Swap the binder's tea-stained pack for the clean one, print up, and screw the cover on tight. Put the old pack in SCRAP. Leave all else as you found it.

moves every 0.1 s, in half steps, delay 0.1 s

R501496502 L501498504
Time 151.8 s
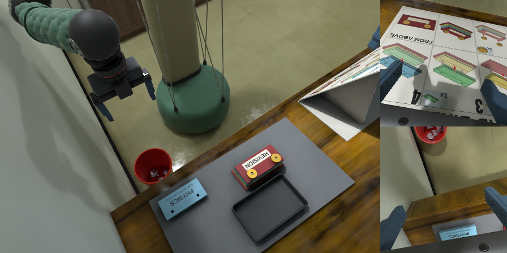C557 R445616344500600500587500550110e358591431 L609604377500600500586500550110e633558502

B499505500
L500496502 B498516500
B497530500
L508498508 B496539500
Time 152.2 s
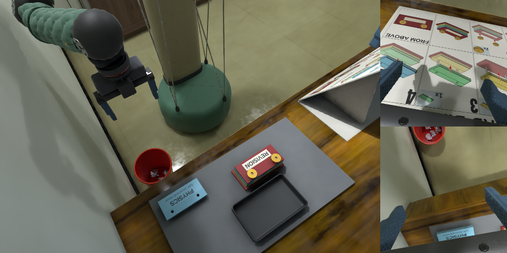C557 R448617346500600501587499550110e361591433 L612604379501600501586499550110e635558504

B495542500
R501496504 B495538501
B497526501
hold
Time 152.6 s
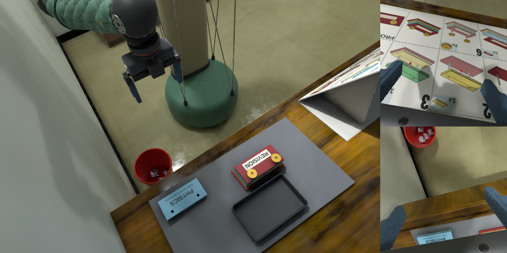C557 R465615358499600500586501550110e376591444 L629605392499600500586501550110e650558515

hold
hold
hold
hold
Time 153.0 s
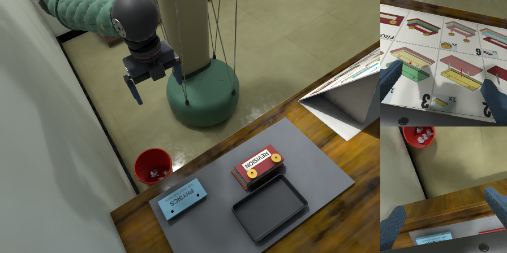C557 R462617356500600501586499550110e376591445 L626604390500600501586499550110e650558514

hold
hold
hold
hold
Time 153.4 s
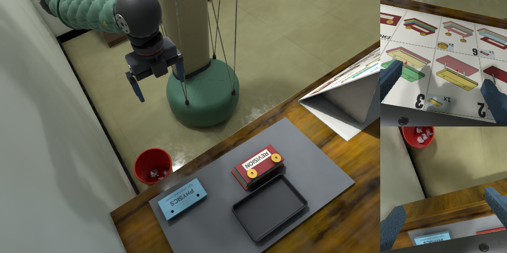C557 R464616358500600500586500550110e377591444 L628604391500600500586500550110e651558516

hold
R513502491500514500480e516498477
R531506481500530500500e525494459
R551510469500548500500e535488441
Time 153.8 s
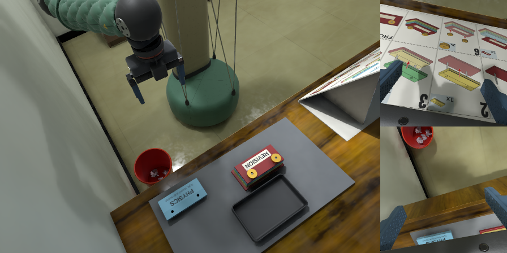C557 R466617356500600500590500544110e377590443 L627604391500600500586500550110e651558515

R563514460500562500500e549490436
R574516450498574500500e585514449
R579518445498580500500
R583520446500582500500
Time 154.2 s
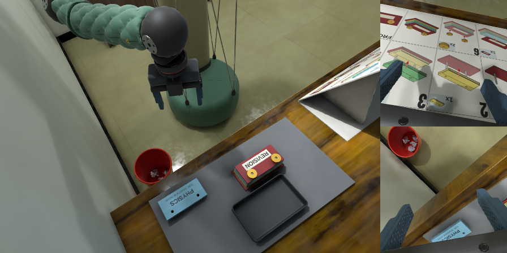C557 R479621346500600500600500498090e386590432 L628605391500600500586500550110e651558515

R583518446500582500500
R581518448498580500500
R583518446498582500500
R584520444498582501500
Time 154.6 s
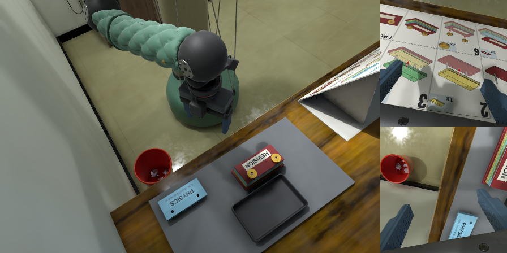C557 R496626333500600501581500441090e415599430 L628604391500600500586500550110e651558515

R582520444498582501500
R579520445498582501500e635488477
R581520446498582500500e632478475
R574518448498574500500e620472474
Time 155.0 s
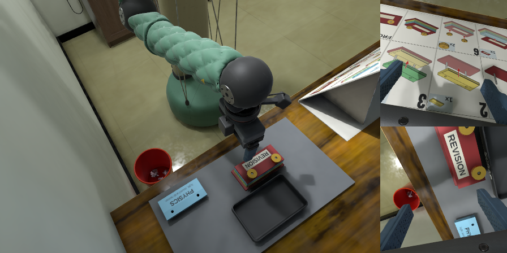C557 R514631320500600501533501406090e443599426 L628605391500600500586500550110e651558515

R564516456498566500500e607468475
R549512467498552501500
R534508478498536501500
R515504489498518500500
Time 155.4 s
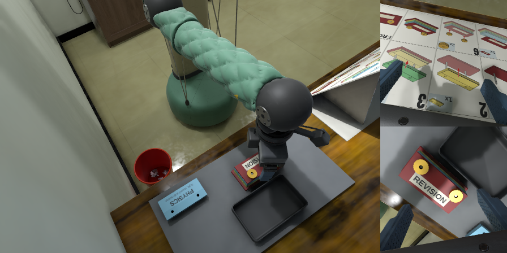C557 R526634311500600501490501401090e464595422 L628605391500600500586500550110e651558515

hold
hold
hold
hold
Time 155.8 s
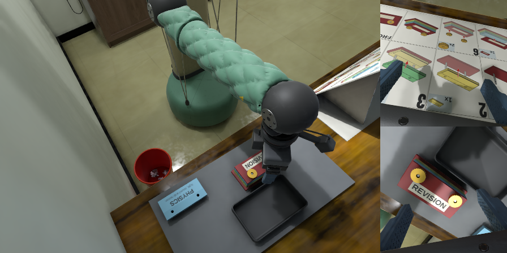C557 R528635310500600500485500401090e467594422 L628604391500600500586500550110e651558516

hold
hold
R496496501500502500500
hold
hold
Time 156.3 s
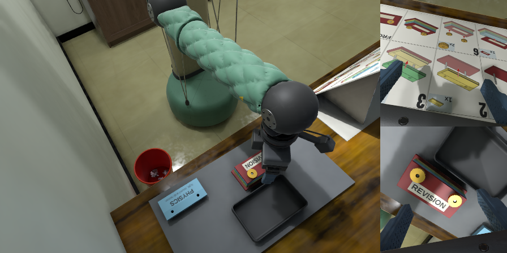C557 R528634310500600500484500401090e467594422 L628604391500600500586500550110e651558516

R498496501
hold
R492506498500506500460
R481524495500520500460
R471538491500532500460
R466546488500538500471
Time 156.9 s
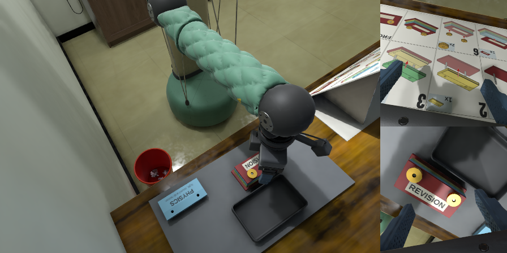C557 R526637310500600500478500403073e467594422 L628604391500600500586500550110e651558516

R472544489498532500500
R484538496498518500500
R494526501
R498512501
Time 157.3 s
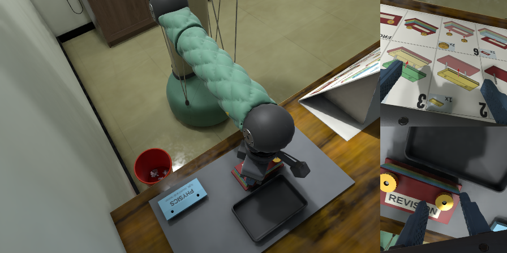C557 R521648308500600500457500410044e468595424 L628604391500600500586500550110e651558516

R498502501500500500472
hold
hold
hold
